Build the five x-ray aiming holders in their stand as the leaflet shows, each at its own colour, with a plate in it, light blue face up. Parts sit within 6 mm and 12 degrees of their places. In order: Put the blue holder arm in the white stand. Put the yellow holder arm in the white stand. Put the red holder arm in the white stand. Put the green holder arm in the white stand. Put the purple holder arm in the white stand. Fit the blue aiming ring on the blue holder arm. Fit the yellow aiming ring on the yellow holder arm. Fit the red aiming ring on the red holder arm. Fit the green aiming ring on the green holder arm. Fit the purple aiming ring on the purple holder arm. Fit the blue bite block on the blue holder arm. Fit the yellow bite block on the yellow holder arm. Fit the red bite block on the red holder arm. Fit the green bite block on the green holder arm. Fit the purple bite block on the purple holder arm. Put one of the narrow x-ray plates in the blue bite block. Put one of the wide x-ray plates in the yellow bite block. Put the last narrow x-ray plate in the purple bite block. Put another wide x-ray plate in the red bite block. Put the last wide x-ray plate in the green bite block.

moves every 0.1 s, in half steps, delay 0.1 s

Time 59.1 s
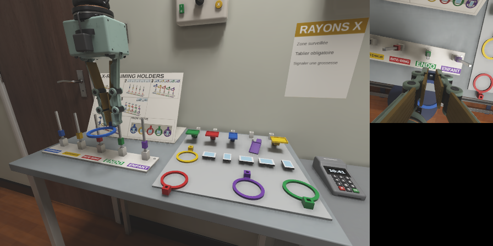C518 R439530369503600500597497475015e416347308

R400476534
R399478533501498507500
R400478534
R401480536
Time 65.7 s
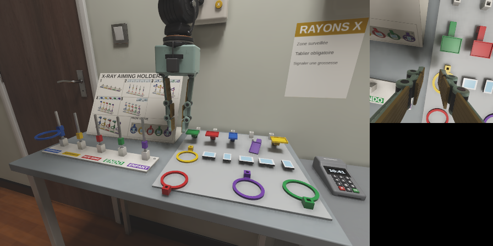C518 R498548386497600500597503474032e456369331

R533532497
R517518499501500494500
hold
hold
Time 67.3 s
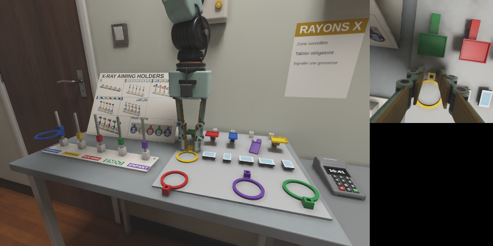C518 R503561385500600500596500473032e464376337

hold
hold
hold
hold
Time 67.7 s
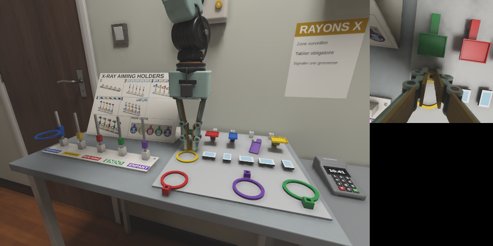C518 R504561385500600500596500473015e464376337

hold
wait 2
R498482497
R492462493
R478442484
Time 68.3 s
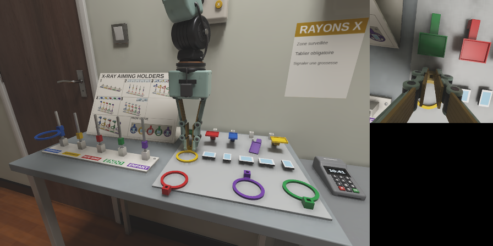C518 R503558384500600500596500473015e462374334

R466430476
R460418468
R456414466
R454412467
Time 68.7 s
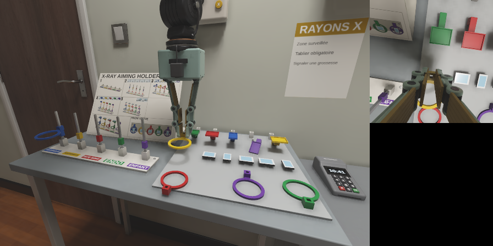C518 R494540378501600502596499473015e449361321

R451414470
R442420474498498504500
R430428481
R418438493
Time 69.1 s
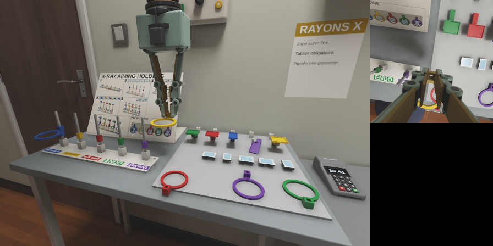C518 R483524373501600502597499474015e433350306

R410452501
R405470511496498505500
R401484519
R398498528
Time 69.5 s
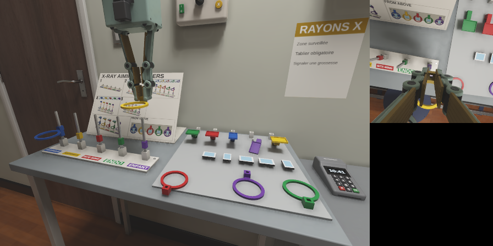C518 R463514374502600501597498475015e420346301

R398506531
R400514534501498504500
R400516534
R400516534
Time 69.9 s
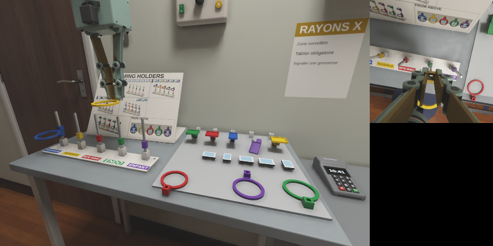C518 R439516381503600500597497475015e412346305

R401518532
R401520529
R402522528
R413524522501498507500
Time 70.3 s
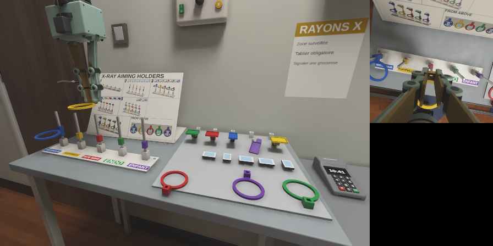C518 R417520388503600500597497475015e404347311

R428524515
R449518509
R467512503
R484508502
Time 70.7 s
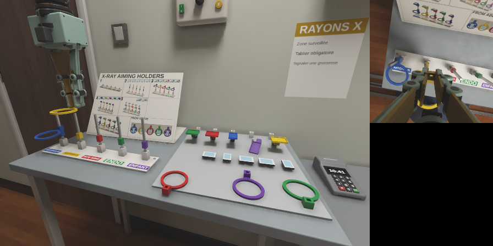C518 R406524390501600500597499476015e400349315

hold
hold
hold
R500510500
